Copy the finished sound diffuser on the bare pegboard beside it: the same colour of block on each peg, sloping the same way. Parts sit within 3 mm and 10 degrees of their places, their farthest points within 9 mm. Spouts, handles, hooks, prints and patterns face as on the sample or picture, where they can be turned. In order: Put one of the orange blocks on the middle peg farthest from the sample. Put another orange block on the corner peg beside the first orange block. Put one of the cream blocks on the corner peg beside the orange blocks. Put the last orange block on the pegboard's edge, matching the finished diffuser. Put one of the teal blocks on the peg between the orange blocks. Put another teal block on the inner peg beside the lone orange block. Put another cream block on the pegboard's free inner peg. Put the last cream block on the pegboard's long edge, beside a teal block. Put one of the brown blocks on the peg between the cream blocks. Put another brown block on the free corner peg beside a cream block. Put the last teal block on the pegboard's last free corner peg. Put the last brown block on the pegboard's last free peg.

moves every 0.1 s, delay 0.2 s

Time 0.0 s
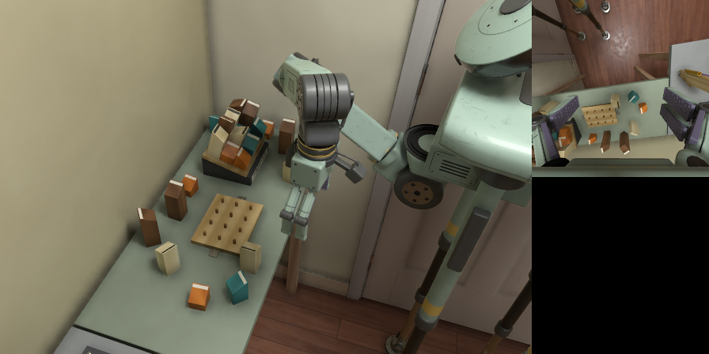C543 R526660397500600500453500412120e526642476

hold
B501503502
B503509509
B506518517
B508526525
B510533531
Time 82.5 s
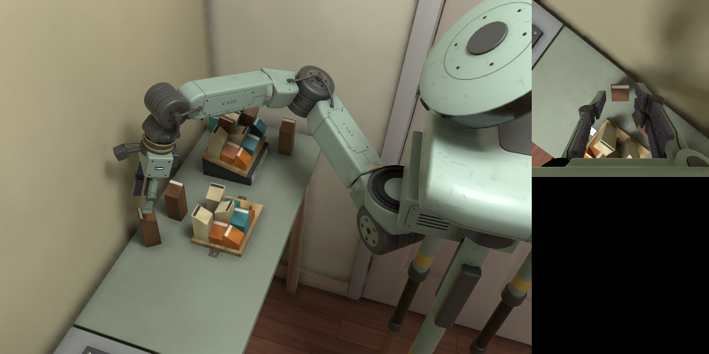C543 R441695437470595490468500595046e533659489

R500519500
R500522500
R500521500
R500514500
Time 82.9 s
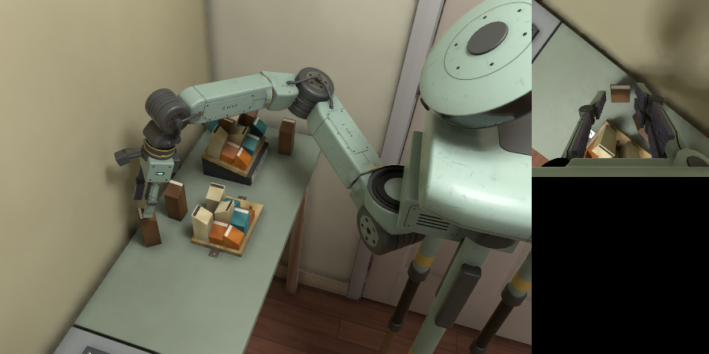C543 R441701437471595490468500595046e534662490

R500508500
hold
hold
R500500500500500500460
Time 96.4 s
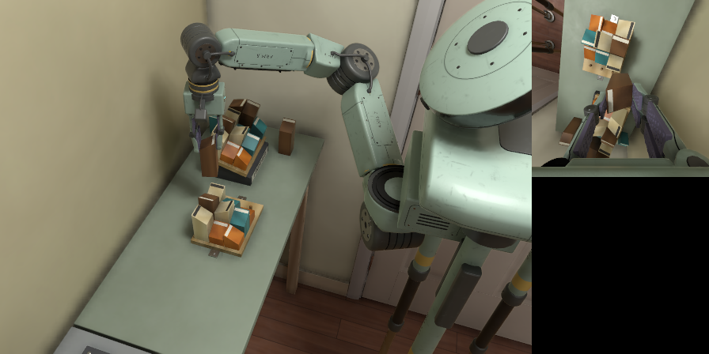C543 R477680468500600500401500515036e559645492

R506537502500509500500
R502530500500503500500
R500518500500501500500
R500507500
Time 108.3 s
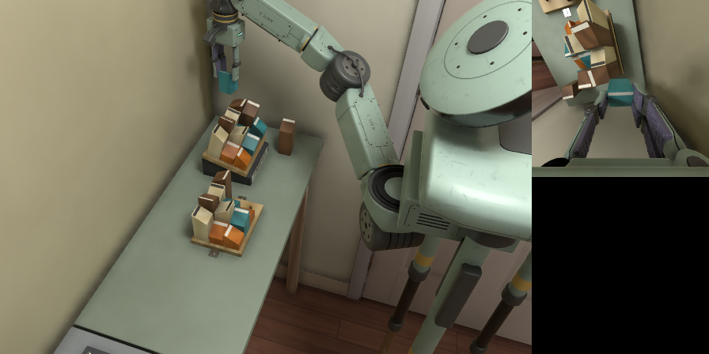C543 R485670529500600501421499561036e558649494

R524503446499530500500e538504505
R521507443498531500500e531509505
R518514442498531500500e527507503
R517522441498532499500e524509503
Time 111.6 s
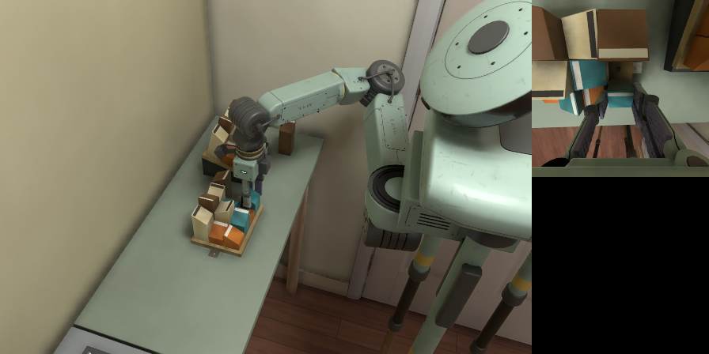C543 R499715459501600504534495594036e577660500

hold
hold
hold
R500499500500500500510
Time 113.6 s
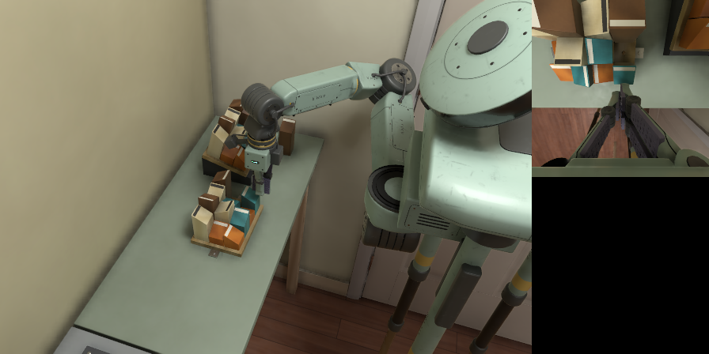C543 R506705455500600500533500594000e583659499

R500513500
R500513500
R500513500
R500510500
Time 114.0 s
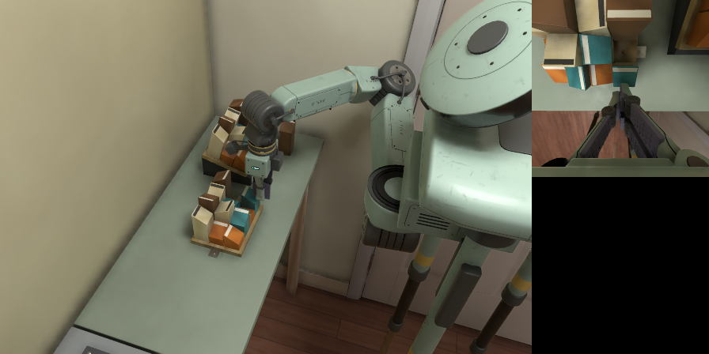C543 R506712455500600500533500594000e584661499

R500510500
R500506500
R500502500
R500498500
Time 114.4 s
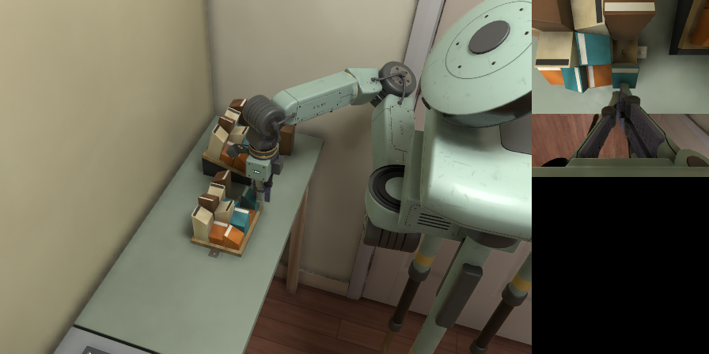C543 R506712455499600501533500594000e584661499

R500496500
R499496499
hold
R500499500
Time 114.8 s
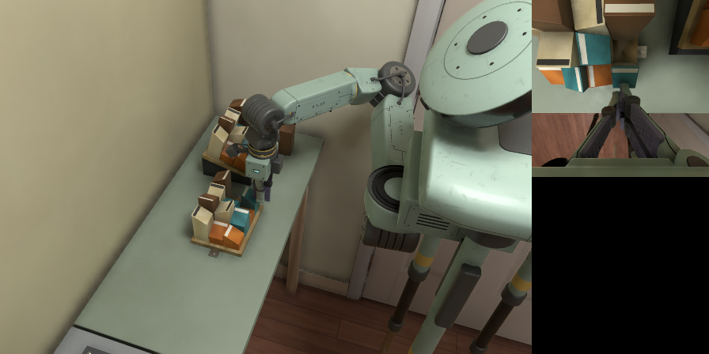C543 R506711455500600500533500594000e584661499

hold
hold
hold
R500495501
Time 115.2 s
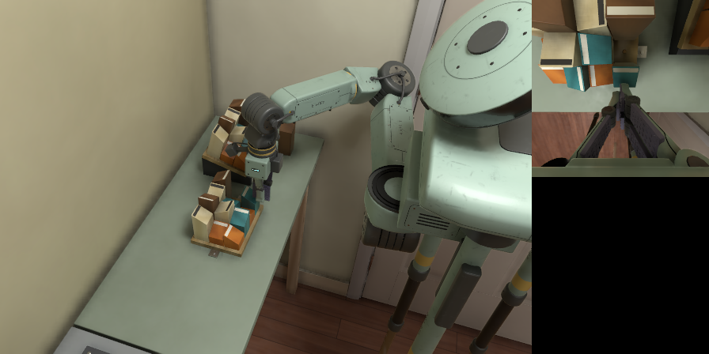C543 R506711455500600500533500594000e584661499

R501488503
R503476511
R507466522
R511467536
R514475548500500500540
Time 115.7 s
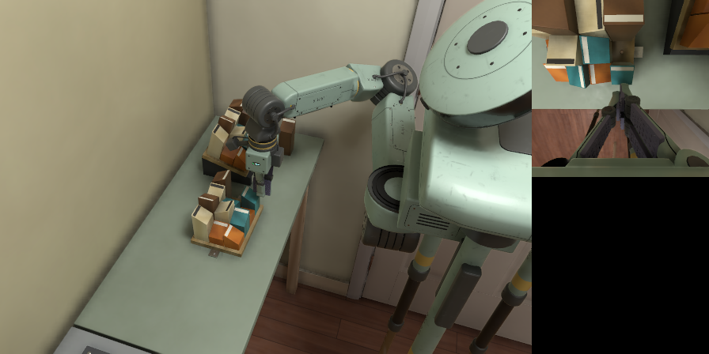C543 R506703458500600500533500594000e587658498

R516488556500500500540e532500492
R517496560500501500540e532499491
R518499560501501499540e526500492
R518500560501500499540e523495490
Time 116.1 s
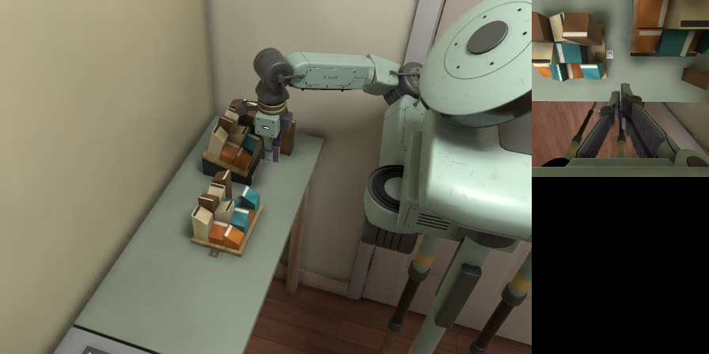C543 R514694482500600499533501594012e599659495

R518501560501500500536e517497492
R518500559
R516501554
R513502545e502499499
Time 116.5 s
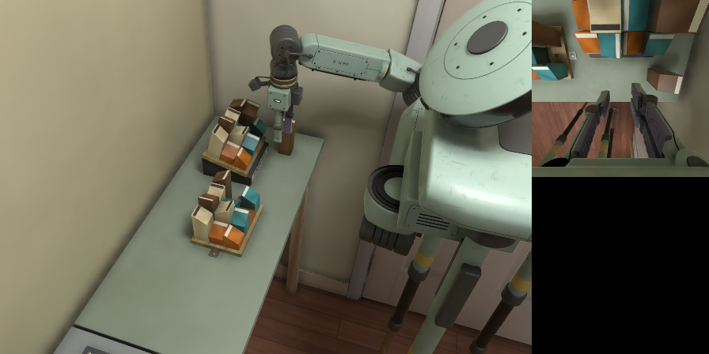C543 R520694504500600499534501594043e607659493

R508501529e501491496
R504500516e501489495
R501501506
hold
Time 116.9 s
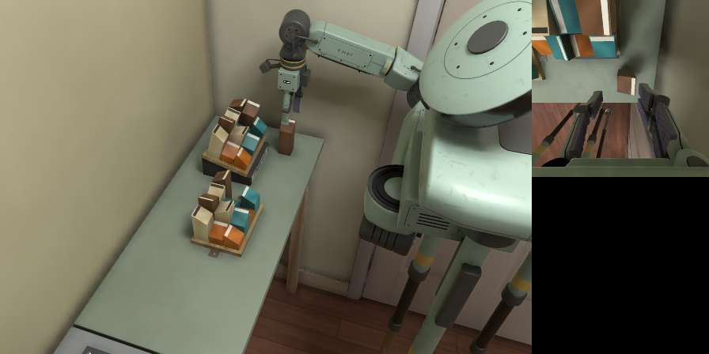C543 R525694520500600499534501594057e608658492

hold
hold
R500502500
R500506500
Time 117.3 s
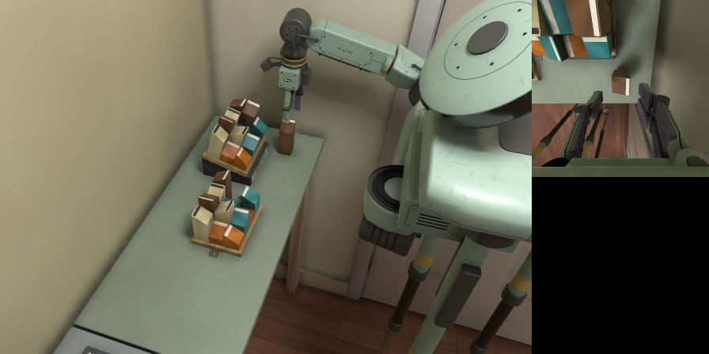C543 R526695521500600500534500594057e608657491

R500514500500501499500
R500522500
R500526500500500500500
R500525500500500501460
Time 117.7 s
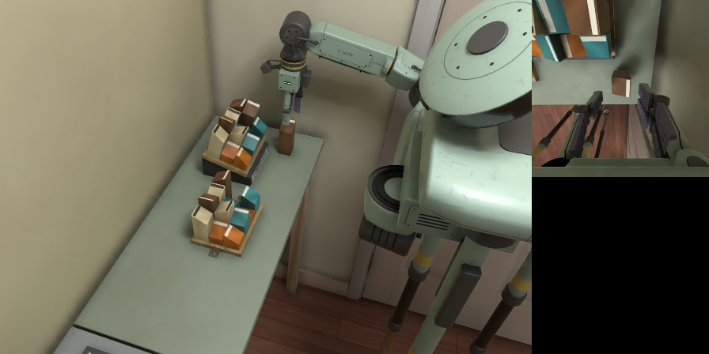C543 R526699521501600500535500594057e608660492

R500518500500500500460
R500510500500500500460
R500504500500500500460
R500501500500500500460
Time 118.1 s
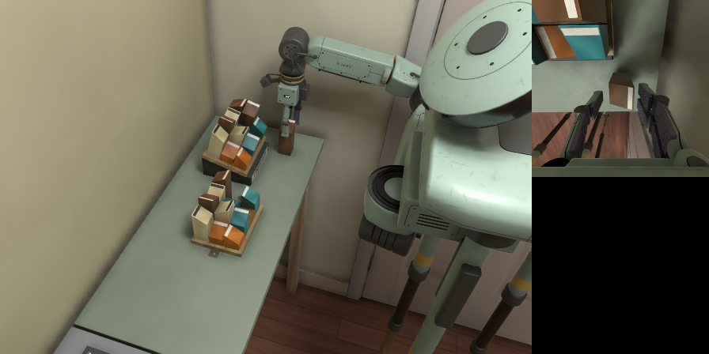C543 R525708521500600500534500594050e610663493

R500500500500500500461
hold
hold
hold
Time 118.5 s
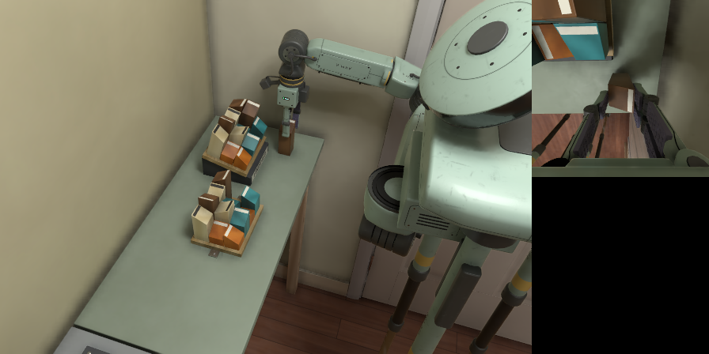C543 R525708521500600500534500594037e610664493

R500495500
R500488500
R498475498
R496462494
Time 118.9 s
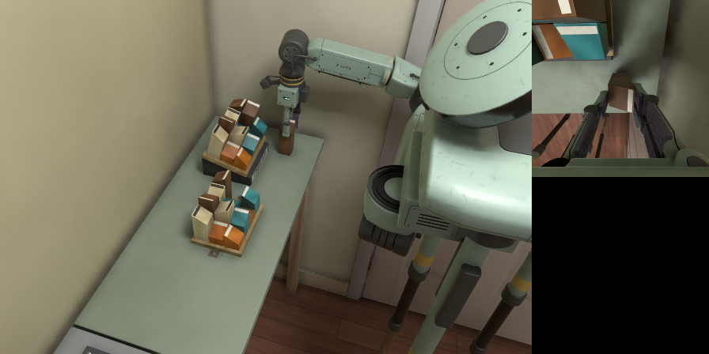C543 R526706521500600500534500594036e609663493

R491454484
R485452474e484479498
R478454462e476486503
R473461454e469496509
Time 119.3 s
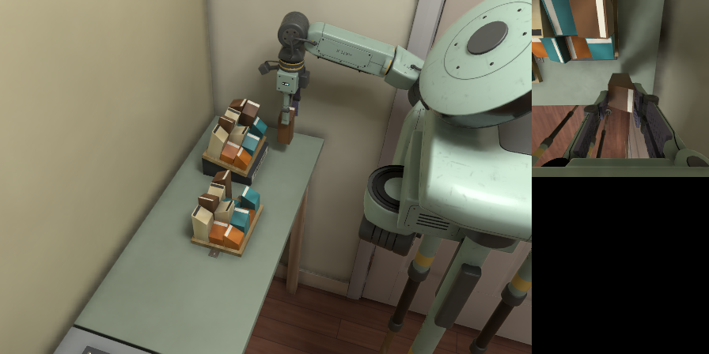C543 R523691516500600500534500594036e605654491

R470473448500499500500e467497509
R470487448e468497507
R470496448e466500507
R469499448e464499505
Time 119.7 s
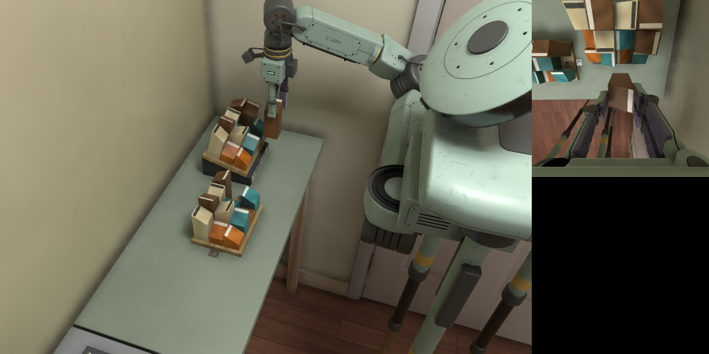C543 R511676496500600501534499594036e592652494

R470501448499499500500e463497503
R472500451e465492499
R475500458
R481501468
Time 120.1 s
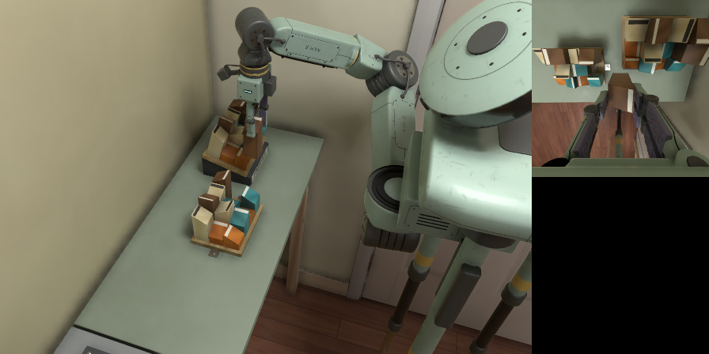C543 R497676472501600501533499594036e576650495

R489502481
R494502490
hold
hold
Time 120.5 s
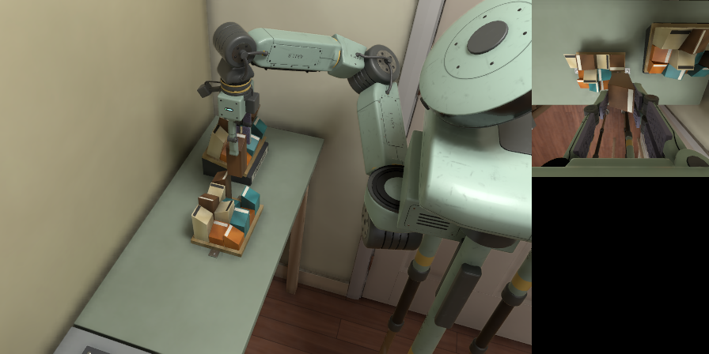C543 R491676463500600501533499594036e569647494

hold
R500506500
R501515500
R501527501499500500500
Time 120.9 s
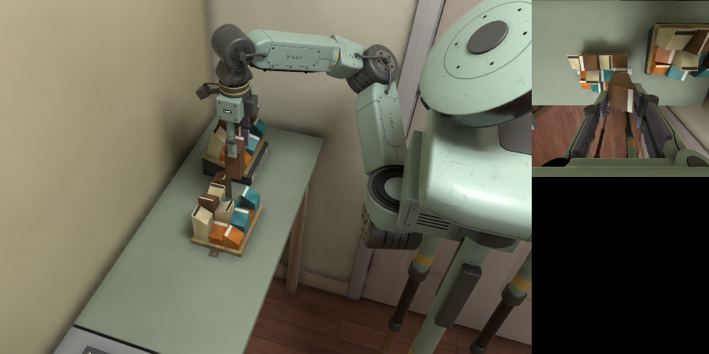C543 R491676462500600500533500594036e569647494

R500535500
R500538500
R500538499
R500530499
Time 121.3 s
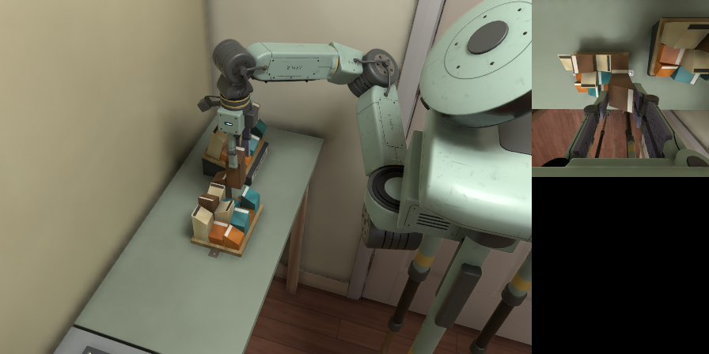C543 R491689462500600499533500594036e571653497

R500522500
R500517500
R500516500
R500516500
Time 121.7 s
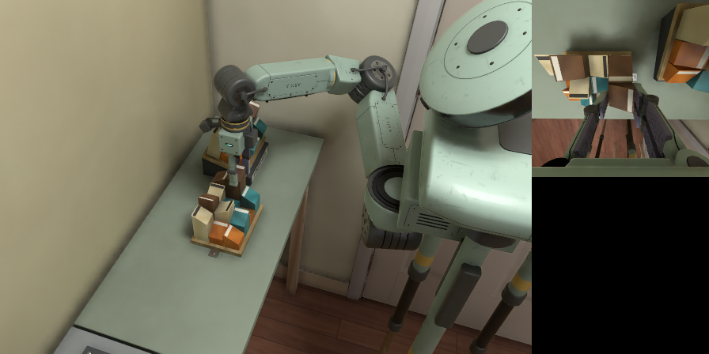C543 R491701462500600499533500594036e572658499

R500518500
R500519500
R500516500
R500510500
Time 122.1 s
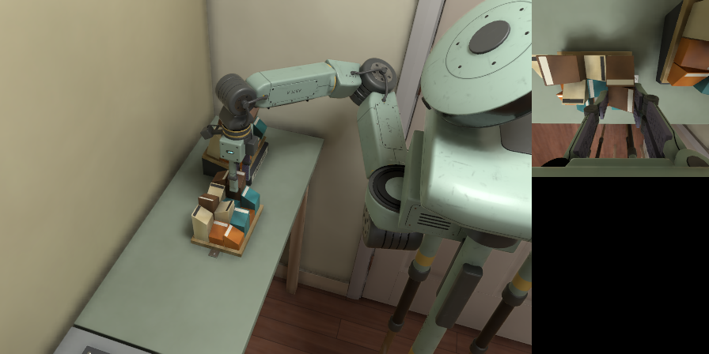C543 R491705462499600500533500594037e572660500

R500504500
R500500500
R500497500
R500496500
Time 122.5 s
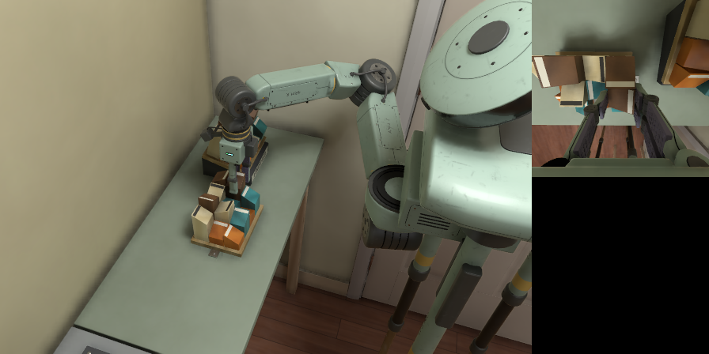C543 R491706462500600500533500594036e572660500

hold
hold
R500498500500500500510
R500500500
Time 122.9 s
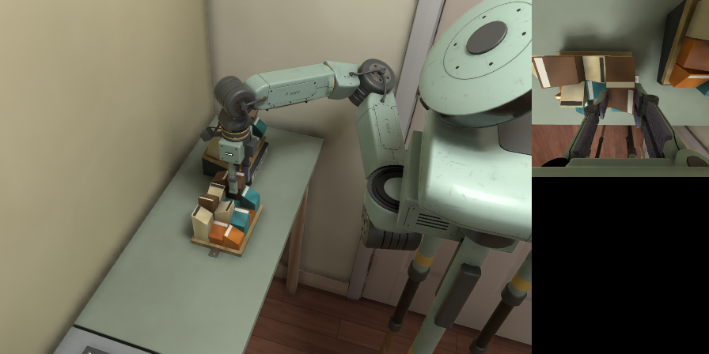C543 R491705462500600499533500594036e572660500

hold
hold
hold
hold
